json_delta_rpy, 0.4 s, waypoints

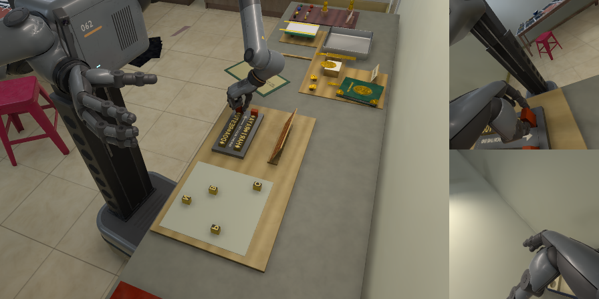R 514 -279 522, 89 43 -12, 44 -90 4, 96, tips 17 -13 122, 29 106 123, 6 107 125, -18 107 121. L 370 260 57, 1 1 -100, 85 52 1, 9, tips 11 -30 122, 25 -67 126, 6 -45 64, -13 -42 57. Camera 864 -556 849, -39 56 -73, 85 53 -5

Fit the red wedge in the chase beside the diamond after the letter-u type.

{"right": {"position": {"x": -0.1, "y": -0.3, "z": -0.1}}, "left": {"position": {"x": -1.8, "y": -3.5, "z": 21.3}, "rotation": {"roll": -0.2, "pitch": 0.5, "yaw": -6.3}, "grip": 0.12, "thumb": {"thumb_x": 4.3, "thumb_y": 2.9, "thumb_z": 1.1}, "index": {"index_x": 0.2, "index_y": 0.3, "index_z": -1.0}, "middle": {"middle_x": 0.0, "middle_y": 1.2, "middle_z": 7.0}, "ring": {"ring_x": 0.1, "ring_y": 1.6, "ring_z": 5.6}}}
